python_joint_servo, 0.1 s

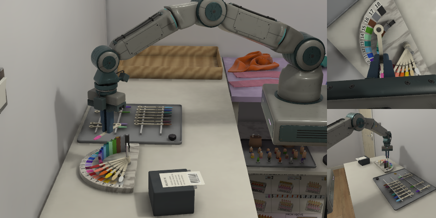R joints -18 60 10 56 -10 64 -36, 688 260 119, 0 -1 -100, -89 45 -1, 7. Torso joints 534. Base. Camera 433 1792 806, 5 -93 -37, -100 -5 0
arm.servo_j([-0.319, 1.054, 0.169, 0.975, -0.170, 1.124, -0.625])
arm.gripper.move(0.007)
torso.move(0.534)
base.move(0.000, 0.000, 0.000)

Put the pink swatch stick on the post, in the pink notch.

arm.servo_j([-0.418, 1.094, 0.087, 0.907, -0.092, 1.147, -0.205])
arm.gripper.move(0.000)
